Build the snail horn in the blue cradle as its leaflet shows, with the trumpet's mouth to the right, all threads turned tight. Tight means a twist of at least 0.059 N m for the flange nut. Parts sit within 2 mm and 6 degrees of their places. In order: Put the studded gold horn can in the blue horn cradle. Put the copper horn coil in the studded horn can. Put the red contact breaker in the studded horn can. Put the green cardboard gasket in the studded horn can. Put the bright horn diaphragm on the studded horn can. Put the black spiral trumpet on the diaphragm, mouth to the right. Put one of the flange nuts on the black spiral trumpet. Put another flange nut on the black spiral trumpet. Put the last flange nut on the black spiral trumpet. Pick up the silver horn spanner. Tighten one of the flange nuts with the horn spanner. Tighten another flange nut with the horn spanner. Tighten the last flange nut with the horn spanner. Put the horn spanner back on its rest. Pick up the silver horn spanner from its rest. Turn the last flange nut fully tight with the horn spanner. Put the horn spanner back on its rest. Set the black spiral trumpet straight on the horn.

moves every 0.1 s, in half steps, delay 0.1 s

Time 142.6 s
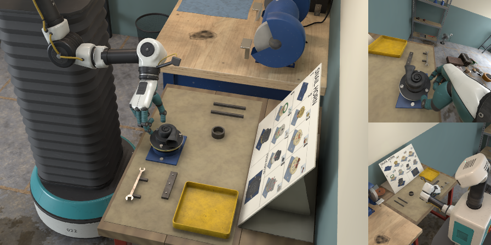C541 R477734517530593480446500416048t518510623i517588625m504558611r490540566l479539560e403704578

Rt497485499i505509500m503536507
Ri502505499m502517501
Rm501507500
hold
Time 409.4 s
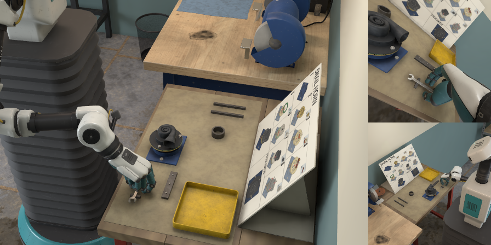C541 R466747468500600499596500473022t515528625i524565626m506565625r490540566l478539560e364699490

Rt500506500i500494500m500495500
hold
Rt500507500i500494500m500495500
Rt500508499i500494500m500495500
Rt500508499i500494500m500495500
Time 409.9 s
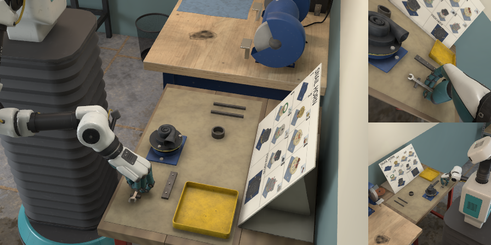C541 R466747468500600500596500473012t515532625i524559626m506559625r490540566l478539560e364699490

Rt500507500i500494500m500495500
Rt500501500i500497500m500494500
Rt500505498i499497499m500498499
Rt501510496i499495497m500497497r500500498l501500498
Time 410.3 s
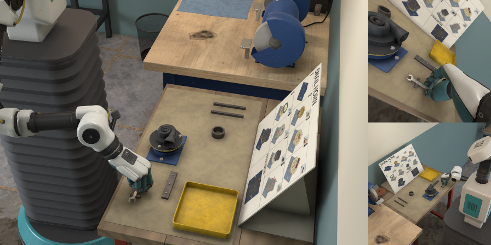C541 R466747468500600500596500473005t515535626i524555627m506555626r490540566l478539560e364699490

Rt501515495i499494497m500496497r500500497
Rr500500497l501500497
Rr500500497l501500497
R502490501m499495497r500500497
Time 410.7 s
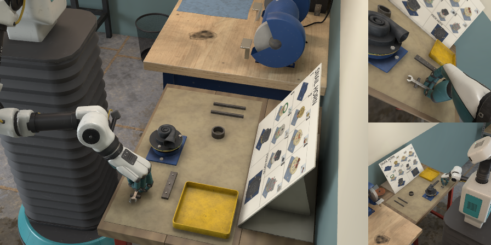C541 R466747468500600500596500473003t515536625i524554625m507555625r490540563l479539557e364699490

R502476501t502513496i498494498r500500497l500500498
R502464501r500500497l500500498
R501458503
R501464503r500501497l500501498
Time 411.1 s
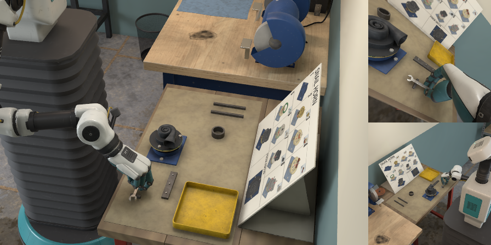C541 R466744468500600499596500473003t515537625i524554626m506555625r490540560l479539555e364698488

hold
hold
Rm500495498r500501498l500501498
hold
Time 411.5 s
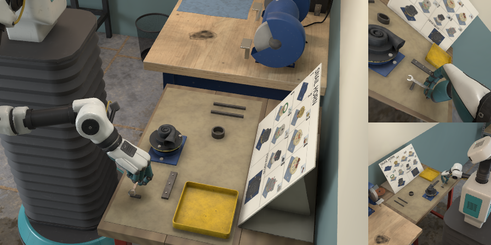C541 R466740468500600499596500473003t515537625i524554626m506555625r490541558l479540553e363695485

R504494506500498500500
R527474519500484500500r499502499l500501500
R550450535500468500500
R568436545502456501500
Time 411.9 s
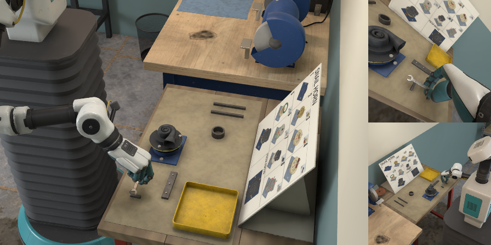C541 R468739469500600500597500476003t515537625i524554626m506556625r490542556l478541551e365695485

R573436549502454501500
R577448550502452501500
R582460554501448498500
R585478556503446499500
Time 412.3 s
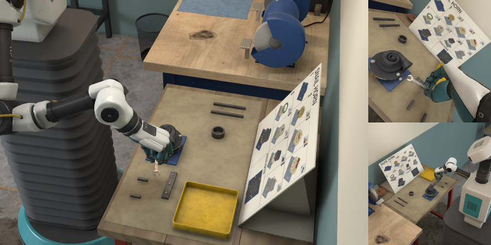C541 R483727479499600500600500509003t515537625i524554626m506556625r490543556l478542551e387701490

R586492559502444501500
R586500559502444501500
R585504558500444500500
R576514552501450498500
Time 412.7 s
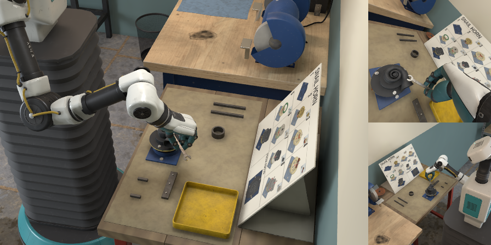C541 R497726488499600502592500540003t515537625i524554626m506556625r490543556l478542551e406703499

R560530544500458500500
R534546527500476500500
R513552512498490499500
R499536502
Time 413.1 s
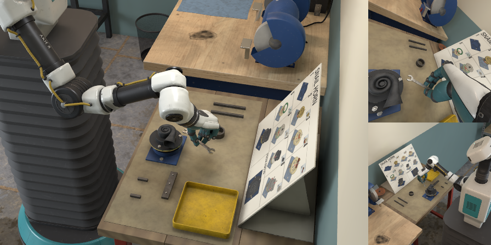C541 R510732497498600502577500564003t515537625i524554626m506556625r490543556l478542551e422699508

hold
hold
R499496504
hold
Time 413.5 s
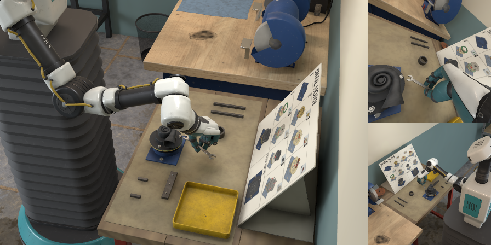C541 R510737496498600502577500564003t515537625i524554626m506556625r490543556l478542551e422699509

hold
hold
R497496501
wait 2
R497494503
hold
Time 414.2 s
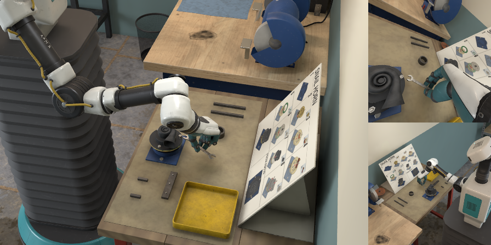C541 R510737497499600501577500564003t515537625i524554626m506556625r490543556l478542551e422700509

hold
R497498503501500498500
R493500506
R491502507
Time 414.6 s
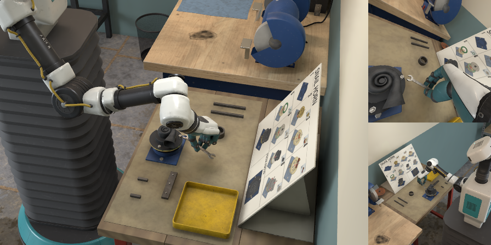C541 R509737497499600502577499564003t515537625i524554626m506556625r490543556l478542551e421700509

R491500507501502498500
hold
R495498502
hold
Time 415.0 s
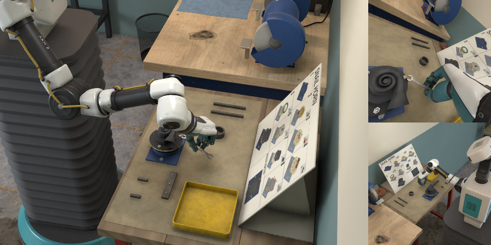C541 R508738497500600502577499563003t515537625i524554626m506556625r490543556l478542551e419701509

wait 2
R495498507500498500500
R492498510500496500500
R488498513
R485496511500502500500
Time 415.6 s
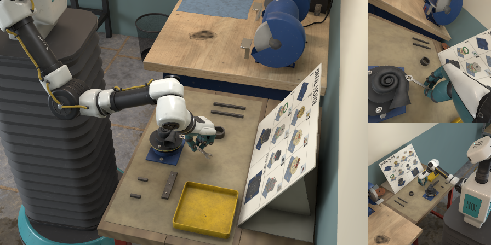C541 R507738498500600502576499565003t515537625i524554626m506556625r490543556l478542551e419702509

R477498499500526500500
R473498487500548500500
R489496480500540500500
R510494487500508500500
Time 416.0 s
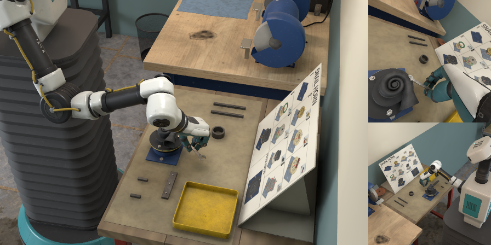C541 R503738497500600502587499549003t515537625i524554626m506556625r490543556l478542551e412705509

R535494505497460501500
R549498528497422501500
R550496548500402500500
R537494558500400500500
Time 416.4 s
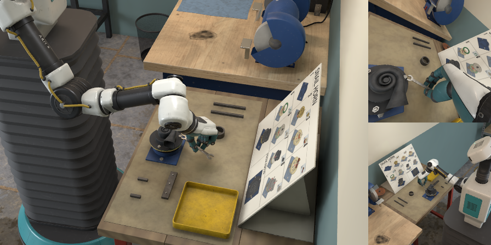C541 R511738500499600502563499577003t515537625i524554626m506556625r490543556l478542551e427697510

R522494563500404500500
R508494561501408498500
R495494554501418498500
R492494536500446500500
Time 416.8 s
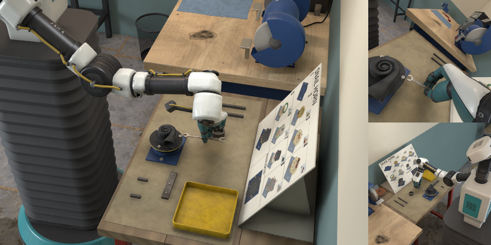C541 R514738510498600502515498599003t515537625i524554626m506556625r490543556l478542551e441685515

hold
hold
R497496501500500500500
hold
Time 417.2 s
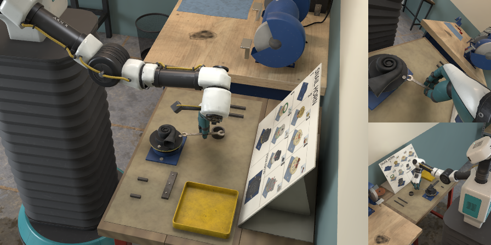C541 R513738513498600501498499600003t515537625i524554626m506556625r490543556l478542551e447679518

hold
R497496503498496499500
R495496502499494497500
R491498501
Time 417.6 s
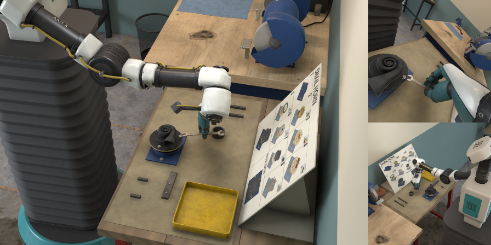C541 R513738513498600501497499600003t515537625i524554626m506556625r490543556l478542551e447679518

R487498499500498500500
R484498498
R485496494500506500500
R487498478500538500500
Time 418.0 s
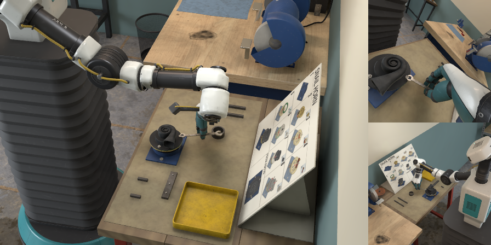C541 R511738512498600501495499600003t515537625i524554626m506556625r490543556l478542551e446681518

R490498459500574500500
R486498449500598500500
R478496448500606500500
R469496455501606498500
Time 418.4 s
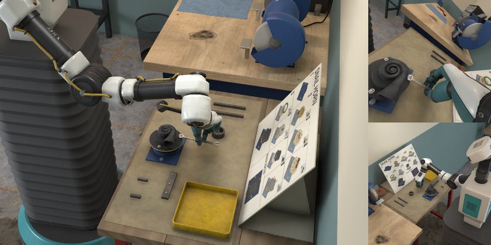C541 R510738504499600501540499591003t515537625i524554626m506556625r490543556l478542551e434692513

R466496461501600498500
R483496472501564498500
R510494485500518500500
R535496510500464500500
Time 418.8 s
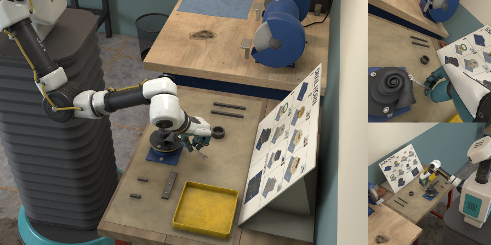C541 R505738497500600502582499558003t515537625i524554626m506555625r490543556l478542551e415704509

R545498533500426500500
R542496551500404500500
R528494559498402499500
R516492562498406499500
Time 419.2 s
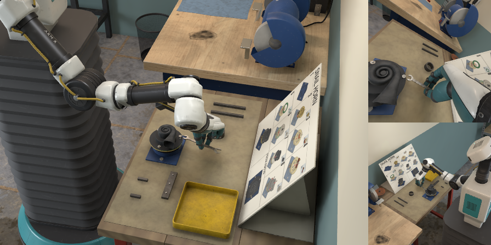C541 R513738503499600502548499588003t515537625i524554626m506555625r490543556l478542551e430694511

R501494561500412500500
R493492555500418500500
R488494540500440500500
R492494520500468500500
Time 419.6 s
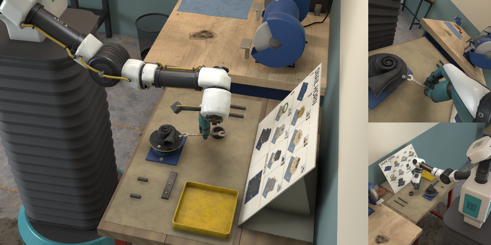C541 R514738513498600501493499600003t515537625i524554626m506555625r490543556l478542551e447679518

hold
hold
hold
hold
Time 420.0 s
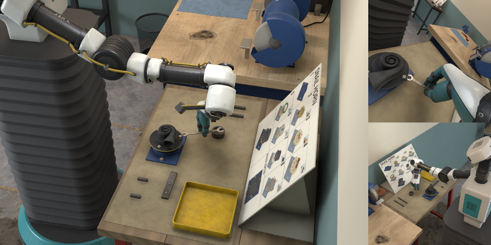C541 R513738514498600501485498599003t515537625i524554626m506555625r490543556l478542551e450675520

R493498501500496500500
R487498501500492500500
R484498498
R483498493498502499500
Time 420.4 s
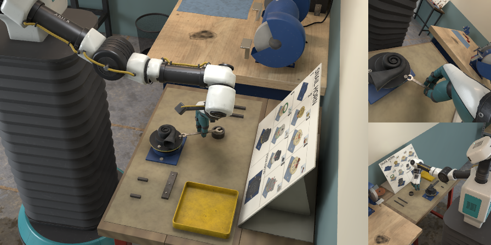C541 R512738514498600501482498598003t515537625i524554626m506555625r490543556l478542551e450675520

R490498477499534502500
R496498462499570502500
R494496450500592500500
R488496450501598498500
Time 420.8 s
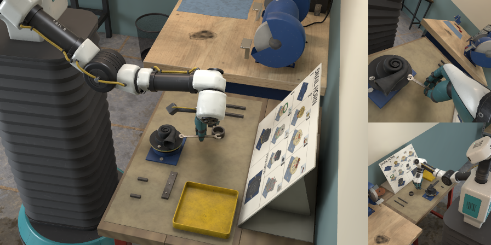C541 R511738509497600501509499600003t515537625i524555626m506555625r490543556l478542551e444683517

R478496452501598498500
R472496456501600498500
R465496464500598500500
R463496470500592500500
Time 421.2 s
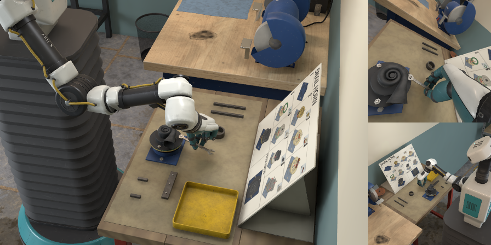C541 R507738500499600502567499574003t515537625i524555626m506555625r490543556l478542551e424698510

R481496477500558500500
R507496483501516498500
R535496503500462500500
R548498526499424502500
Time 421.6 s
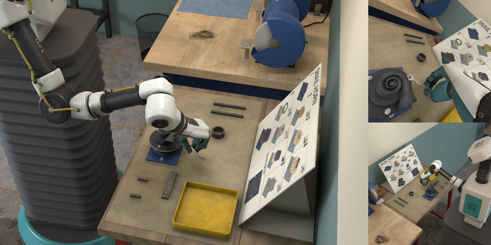C541 R506738495500600502583499555003t515537625i524555626m506555625r490543556l478542551e416703508

R548496547500406500500
R535494557501404498500
R522494558499408497500
R509492558498412499500
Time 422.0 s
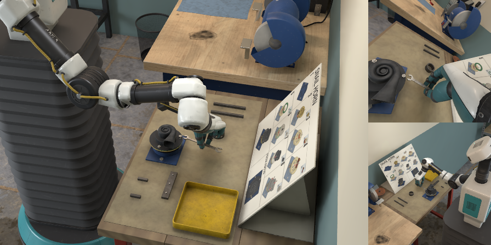C541 R513738503498600502544499590003t515537625i524555626m506555625r490543556l478542551e432693511

R499494556498416499500
R494494541500440500500
R494494521500468500500
hold
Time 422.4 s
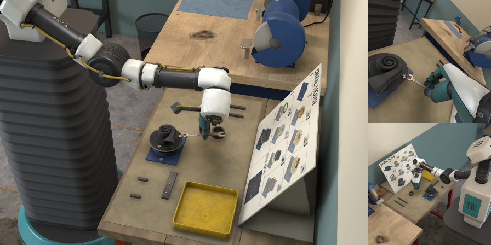C541 R514738512498600501497499600003t515537625i524555626m506555625r490543556l478542551e447679518

hold
hold
R495498502500498500500
R488498502500496500500
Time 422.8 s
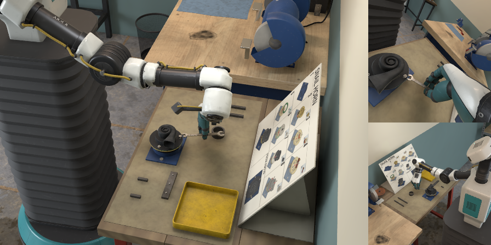C541 R513738512498600501496499600003t515537625i524555626m506555625r490543556l478542551e448678518

R482498501
R481498494500504500500
R486498477500538500500i498492497m500496499
R490496459500574500500
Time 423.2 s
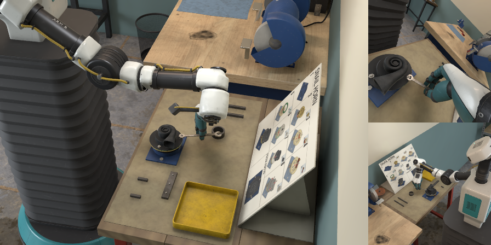C541 R511738511498600501496499600003t515537625i524555626m506555625r490543556l478542551e446681518

R486496449500596500500
R479496451500604500500
R469496455500604500500
R466496462501598498500
